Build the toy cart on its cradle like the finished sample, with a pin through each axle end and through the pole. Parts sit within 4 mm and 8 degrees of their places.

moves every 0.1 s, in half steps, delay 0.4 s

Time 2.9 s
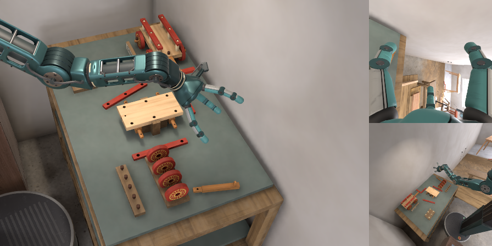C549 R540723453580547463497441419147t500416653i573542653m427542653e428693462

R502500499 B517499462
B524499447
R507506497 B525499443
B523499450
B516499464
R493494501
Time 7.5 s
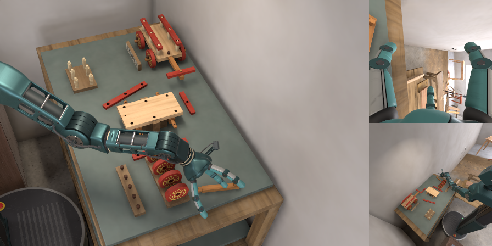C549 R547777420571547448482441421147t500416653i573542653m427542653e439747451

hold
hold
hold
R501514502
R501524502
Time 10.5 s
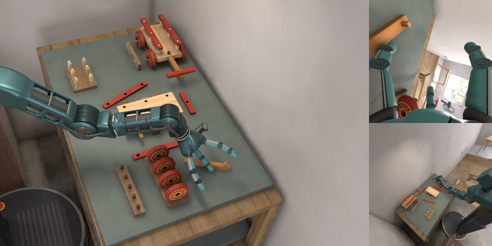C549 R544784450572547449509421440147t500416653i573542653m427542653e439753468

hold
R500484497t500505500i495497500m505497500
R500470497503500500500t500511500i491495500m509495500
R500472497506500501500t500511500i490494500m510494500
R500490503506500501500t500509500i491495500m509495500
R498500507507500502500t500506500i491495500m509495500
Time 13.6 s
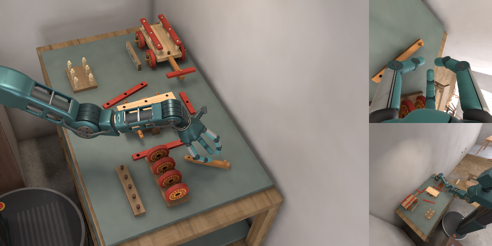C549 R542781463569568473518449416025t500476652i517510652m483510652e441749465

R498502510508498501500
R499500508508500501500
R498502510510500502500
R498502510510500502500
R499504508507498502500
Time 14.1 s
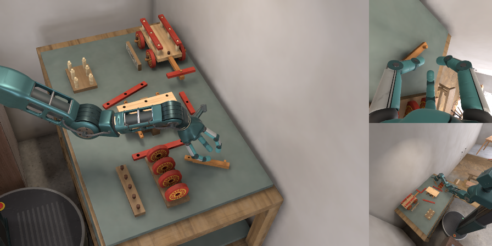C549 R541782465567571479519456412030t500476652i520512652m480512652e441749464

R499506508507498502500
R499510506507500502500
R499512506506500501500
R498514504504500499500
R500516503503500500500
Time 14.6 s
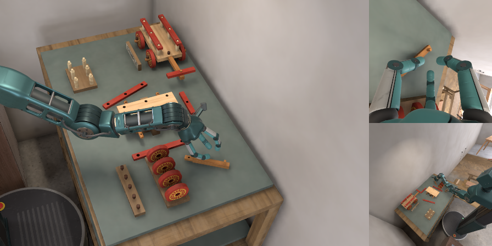C549 R541783468566573485520463409030t500476652i520512652m480512652e442749463

R498516501
R501512502
R498512501
R500508500
R500508500
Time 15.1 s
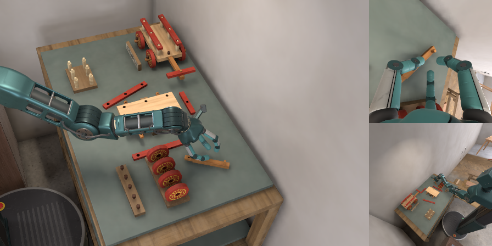C549 R540786469566574487520466408030t500476652i520512652m480512652e441749463

R500504500
hold
hold
R500514500500498500500
R498526501
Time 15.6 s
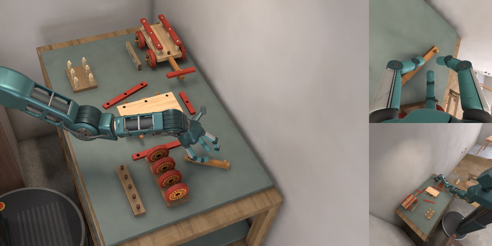C549 R540789469566574487520466408030t500476652i520512652m480512652e441750463

R498536501
R500536500t500502500i498499500m502499500
R500534500t500504500i496498500m504498500
R499530498t500504500
R498518501t500504500i496498500m504498500
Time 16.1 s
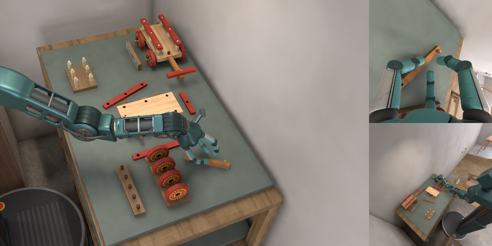C549 R540793469566574488521466408030t500476652i520512652m480512652e440751463

Rt500504500i496498500m504498500
Rt500500499i499500500m501500500
Rt500503498i495497497m506497497
Rt500508496i491495494m511494494
Rt500510496i489494494m513493493
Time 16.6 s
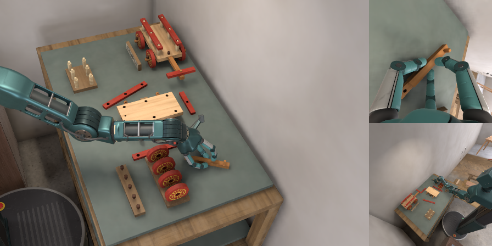C549 R540799469566574488521466408020t500482652i516509652m484509653e440751463

R502498499
R500486497503500500500t500509496
R500476497
R502480499i499499500
hold
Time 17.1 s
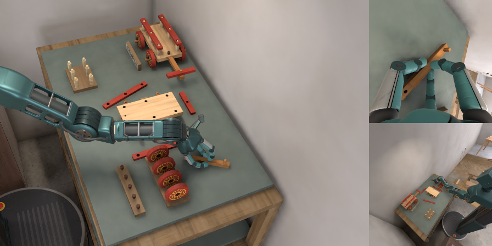C549 R540799469566574488521466408010t500483651i506503647m485508652e440751463

R500498500
hold
hold
hold
R498494501
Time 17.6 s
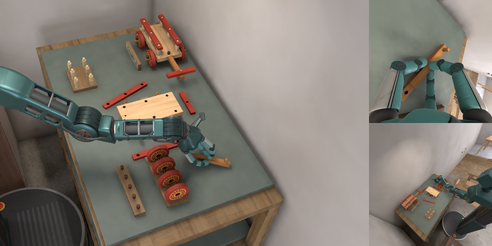C549 R540796469566575489521467408010t500483651i505503647m485508652e440751463

R498484501e500486500
R500472500e500470500
R500462500i499499499m511492494e500458500
R500454500i499499499m511492494e500456500
R500444500i499499499m511492494e500454500
R500446500i499499499m511492494e500454500
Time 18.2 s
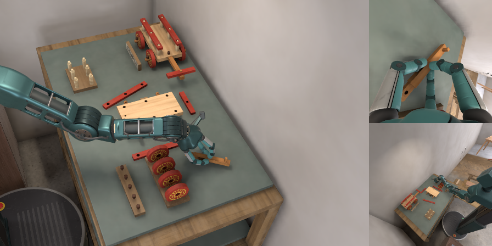C549 R540792469566575489521467408010t500483651i505503647m485508652e440748463

R500450500i499499499m511492494e500454500
R500454500i499499499m510492494e500456500
R500458500i499498499m510492494e500458500
R500462500i499498499m510491494e500458500
R500458500i499498499m510491494e500458500
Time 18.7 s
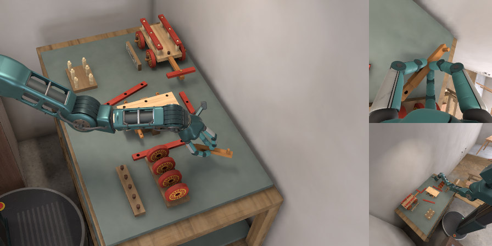C549 R540779469566575489521467408010t500483651i505503647m485508652e440736463

R498458501i499498499m510491494e500458500
R498456501i499498499m510491494e500456500
R500456500i499498499m510491494e500454500
R500454500i499498499m510491494e500454500
R500456500i499498499m510491494e500454500
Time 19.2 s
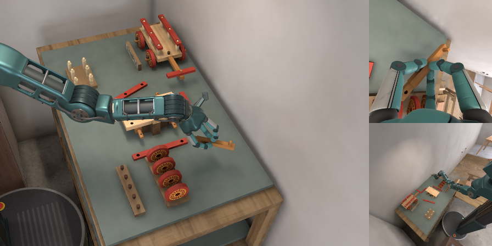C549 R540768469566575489521467408010t500483651i505503646m485508652e440726463

R500454500i499498499m510491494e500454500
R500454500i499498499m510491494e500456500
R500456500i499498499m510490494e500458500
R500458500i499498499m510490494e500458500
R500458500i499498499m510490494e500458500
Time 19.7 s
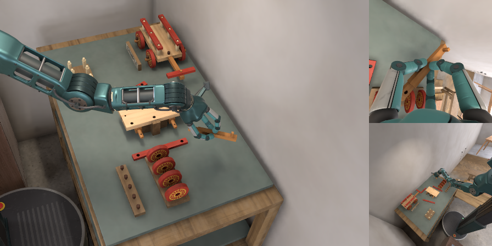C549 R540757469566575489521467408010t500483651i505503646m485508652e440714463

R500460500i499498499m510490494e500458500
R500466500i499498499m509490494e500458500
R498476501i499498499m509490494e498464501
R498486501i499498499m509490494
R500496500i499498499m509490494
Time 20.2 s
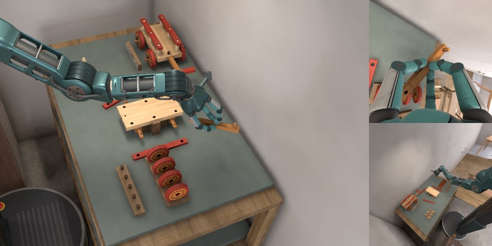C549 R540746469566575489521467408010t500483651i505503646m485508652e440703463

Ri499498499m509490494
Ri499498499m509490494
R500498500i499498499m509490494
Ri499498499m509490494
R498484501499498498500i499498499m509490494
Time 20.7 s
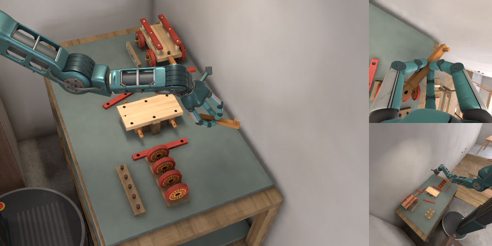C549 R540743469566575489521467408010t500483651i505503646m485508652e440698463

R498462501i500498499m509490494
R499450511489486493500i500498499m509490494
R500450526477470488500t500509496i500498499m509489494
R495472542466456484500i500498500m509489494
R492494550459448481500i500498500m509489494
R487512557458442480500i500498500m509489494
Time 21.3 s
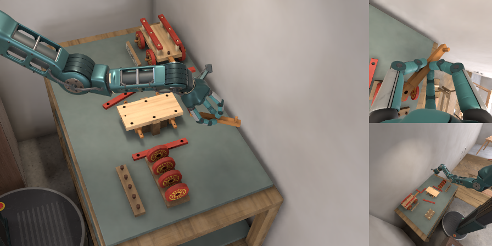C549 R540738469567574489522466408010t500483651i505503646m485508652e440698463

R484514559458440480500i500498500m509489494
R476516560459440481500i500498500m509489494
R471518562461440483500t500510496i500498500m509489494
R462522564460440486500i500498500m509489494
R457522565462438487500i500498500m509489494
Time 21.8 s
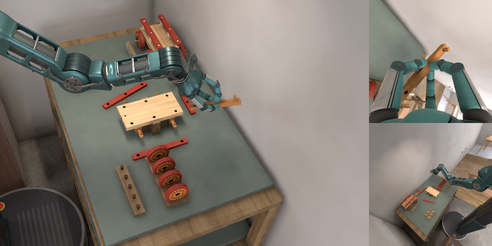C549 R539734481580560500548436440009t500483651i505503646m485508652e436704469

R452526565461438490500i500498500m509489494
R447528558461438490500i500498500m509489494
R439534555461436493500i501498500m509489494
R433534551462436495500i501498499m509489494
R428536548461436496500i501498499m509489494
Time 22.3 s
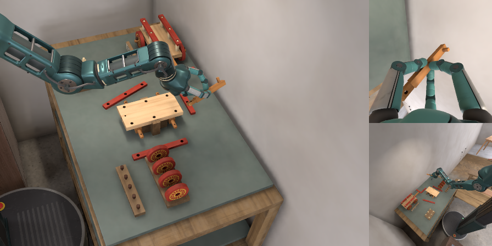C549 R530739498581552525555417495009t500483652i505503647m485508652e428711475

R423538542462436497500i501498500m509489494
R417540534462436500500i501498500m509488494
R415540525463436502500i501498500m509488494
R411540518463436505500i501498500m509488494
R408538510461436506500i501498500m509488494
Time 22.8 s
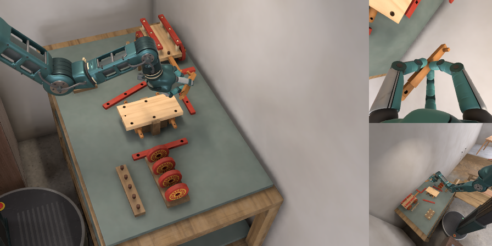C549 R512749511564561547537422551009t500483652i505503646m485508652e419718479

R406536501461436509500i501498500m509488494
R404536493462436510500i501498500m509488494
R404532483462436513500i501498500m509488494
R403528475460438514500i501498500m509488494
R404522467460438517500t499509496i501498500m509488494
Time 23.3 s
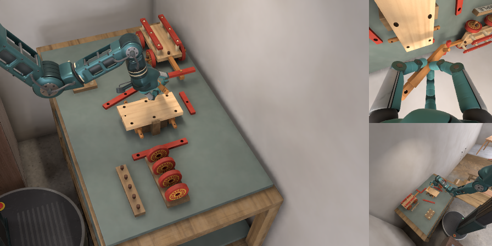C549 R489759516533579551499446584009t500483652i505503646m485508652e409724481

R405518459461440519500t499509496i501498500m509488493
R407512449459440520500i501498500m509488493
R411506443459440523500i501498500m509488493
R421508443460446530500t499509496i501498500m509488494
R432516447462452539500t499509496i501498500m509488494
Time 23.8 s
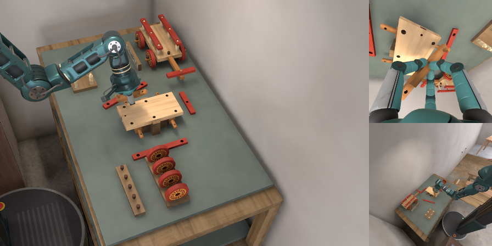C549 R464767510499596529455474586009t500483652i505503646m485508652e399728480

R456536464468466546500t499509496i501498500m509488494
R482558484475482551500i501498500m509488493
R500568497479494550500t499510495i501498500m509488493
R504562499483498542500t499510495i501498500m509488493
R503546500488500530500t499509496i501498500m509488494
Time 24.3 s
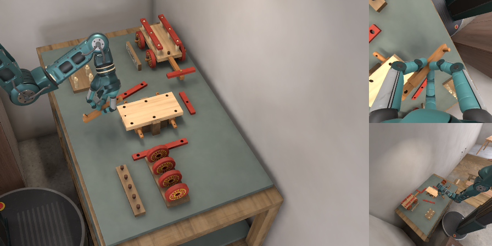C549 R442770495470595488424484563009t500483652i505503646m485508652e393730480

R499524498494500515500t499509496i501498500m509488493
R497508500t499509496i501498500m509488493
Rt499509496i501498500m509488494
Rt499509496i502498500m509488494
Rt499509496i502498500m509488494
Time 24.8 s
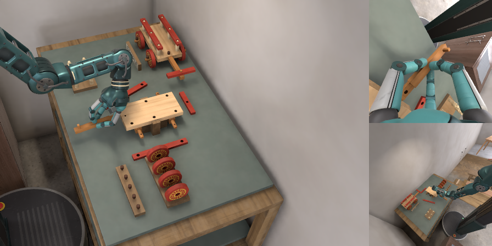C549 R441784493439574472430466563009t500483652i505503646m485508652e408723488

R505504503498502501500i502498500m509488493
R508506504497504503500t500510496i498499500m511488493
R509504505494504502500m511488493
R508504504i501501501m509488493
R508502504497502500500t499509495i501501500m509488493
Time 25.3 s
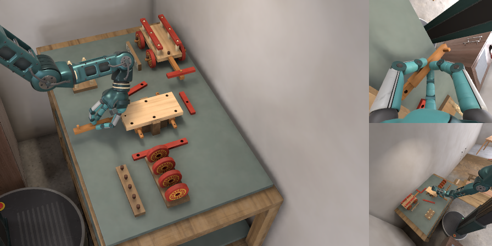C549 R441784493439574472430467563010t500483652i505503646m485508652e408723488

R505502503t499509495m509488493
R508500504t499509496m509488494
R508500504i498499499m510489494
R511500504m510489493
R511500504t500510495m510488493
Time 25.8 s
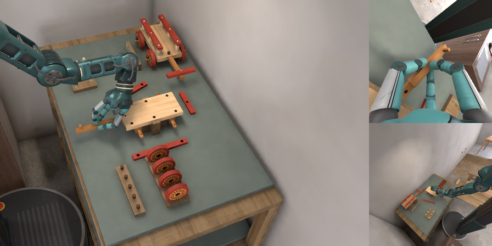C549 R443785494437573471433468566010t500483652i506503647m486508652e412720491

R512498506t499510495i501501501m509488493
R511500504t499510495m509488493
R512500506t499509496m509488493
R511500504t499509496m509488493
R512500506t499509496i499500500m508488494
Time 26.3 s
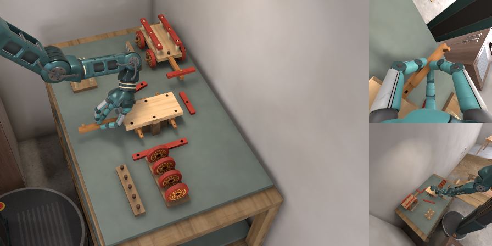C549 R445785495437572471433468566009t500483652i505503646m486508652e415717492

R512500506t499509496m508488494
R511498504t499509496m509488494
R511498504500500500500t499509496m509488494
R511500504t499510495m509488493
Rt499510495m509488493
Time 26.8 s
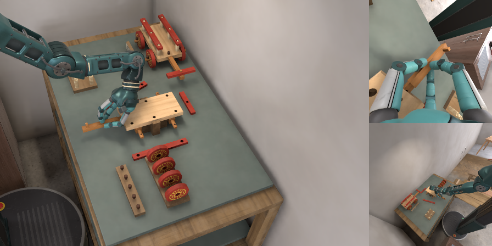C549 R448785497437573471433468566010t500483652i506503647m486508652e419713495

R504500502m509488493
Rt499509496m509488493
Rt499509496m509488493
Rt499508496m509491494
Rt500504499m504495498
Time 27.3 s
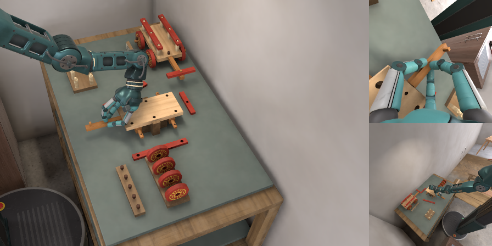C549 R450785498437572471433468566010t500483652i506503647m485508652e423710496

R500500500497500500500t500499500i501500500m499500500
hold
Rt500499499i502501500m499501499
Rt500498499i503502500m498501499
Rt500496500i504502501m497502500
R500486500t500495501i509505503m496502501
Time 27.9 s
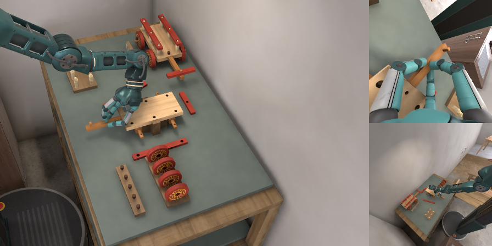C549 R451785498437572471433469567012t500481652i506503647m484509652e423709497

R500470500t500499501i508505505m499501501
R504464486502500493500i505503503m501500500
R511470466507498484500t500505499i498499500m506497498
R514484445512498477500t500503500i501501501m502499500
R517498432514498473500t500503499i498499500m503498499
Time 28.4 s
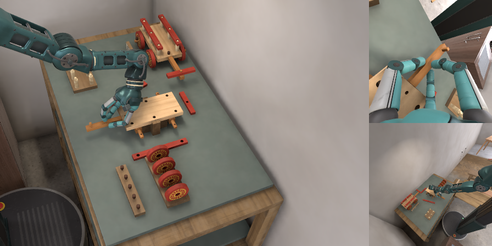C549 R451784498437572471432469567023t500477652i512507649m481511652e421711496

R521510427516498469500t500499500i502501501m498501501
R523514427515498467500t500500501i502501501m500500501
R522512428515498467500t500500501
R522512428515498467500
R521512427515498467500
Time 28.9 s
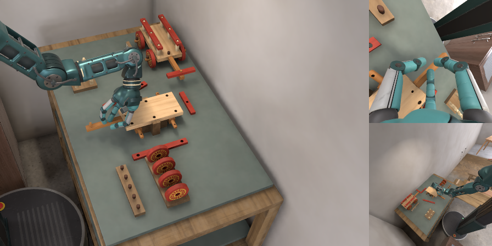C549 R455779487452584477427475563019t500481652i515508652m484509652e408724482

R522514428516498466500
R522514431515498467500
R522514431515500467500
R516518446511500476500
R509526467507500484500
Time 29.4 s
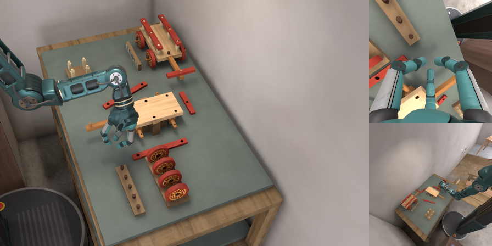C549 R461783468478597489420489560021t500481653i516510653m484509653e394731471

R504524486
R502512496500500497500
hold
hold
R503512500
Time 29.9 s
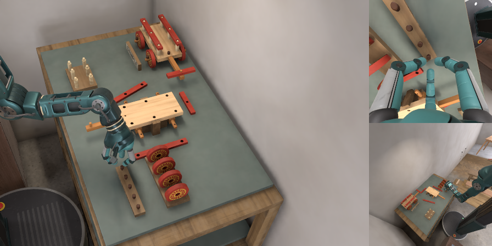C549 R466788455499600500419499559021t500481653i517510653m484509653e386733466

R503526500t500503500i497499500m503498500
R503532500t500505500i496497500m505497500
R501530502t500505500i495497500
R500518500t500505500i495497500m505497500
Rt500505500i495497500m505497500
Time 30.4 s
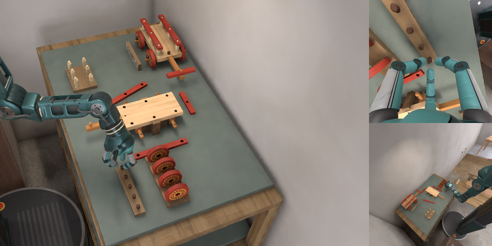C549 R466790455500600500419500559021t500481653i517510653m484509653e386733466

Rt500503500i497498500m505497500
Rt500503498i495497497m505497497
Rt500506496i491495494m509495494
Rt500508495i490494493m510494493
R500498500
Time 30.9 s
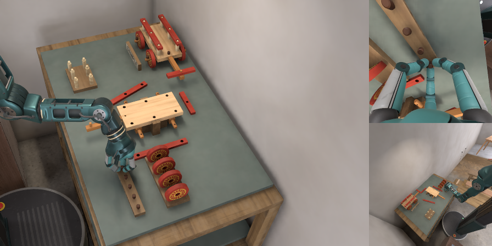C549 R467795455500600500419500559009t500487653i511507654m489506654e387733466

R500482500
R501462504
R501450530m510494494
R501448558499500498500i490494495
R498454584i490494494
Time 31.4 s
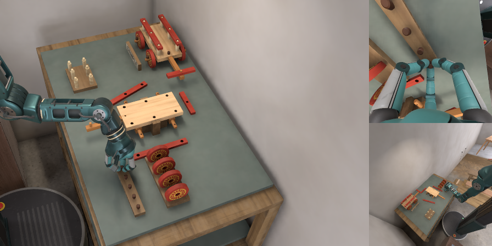C549 R467795455500600500419500559007t500488652i510506652m490506653e386733466

R498462597t500508496i489494494m511494493
R498466602
R499464601
R499464601
R498466599500500500500
